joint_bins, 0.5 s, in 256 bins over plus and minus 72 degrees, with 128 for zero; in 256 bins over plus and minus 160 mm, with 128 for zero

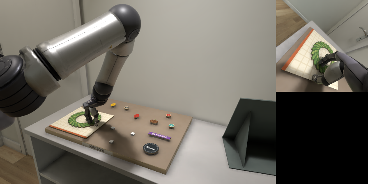R joints 121 28 25 114 -41 -7 -41, 424 -52 46, -3 -8 -100, 34 94 -9, 34, tips 13 15 104, 20 61 105, 6 62 105, -8 34 55. Torso joints 775. Base. Camera -170 -552 495, 83 40 -38, 44 -90 0

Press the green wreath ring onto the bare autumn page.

138 131 124 133 130 126 131 87 128 133 127 128 125 128 127 126 127 128 128 128 128 128 128 128
